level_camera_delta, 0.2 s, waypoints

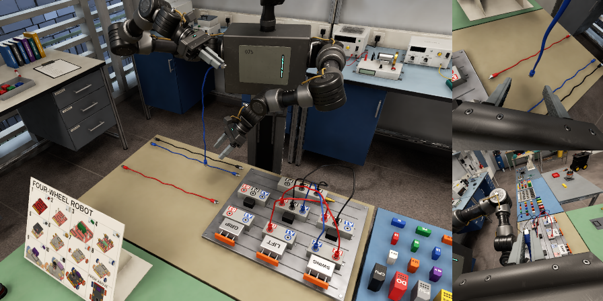R -42 387 927, 75 50 -42, -49 0 -87, 12. L -60 778 977, -68 71 -19, -27 0 96, 64. Base. Camera 940, -3 62 78, 100 4 0

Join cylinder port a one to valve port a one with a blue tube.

R500489501500500500488 L498502502500500500500 B500500500
